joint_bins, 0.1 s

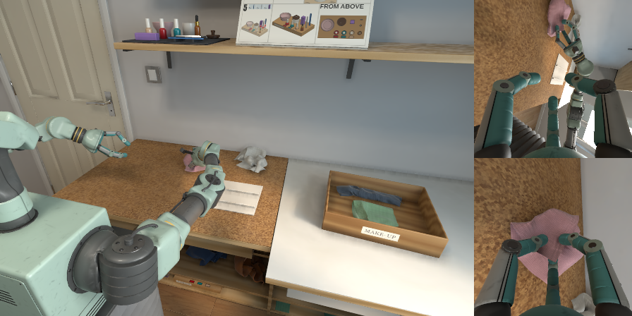R joints 78 6 -66 34 -103 47 -164, 809 1 43, 59 57 -56, 80 -41 43, 22, tips 0 -18 146, 17 10 147, -17 10 146. L joints 93 64 -82 107 -83 51 -2, 561 195 185, 46 -71 -53, 67 -11 74, 46, tips 0 31 147, 27 -16 147, -27 -16 147. Torso joints 221. Base. Camera -226 -499 666, 85 23 -47, 27 -96 1

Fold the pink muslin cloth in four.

128 128 128 127 129 128 127 26 128 129 128 127 127 128 129 127 128 128 128 128 128 128 128 128 83 128 128 128 128 128 128 128 128 128 128 128 128 128
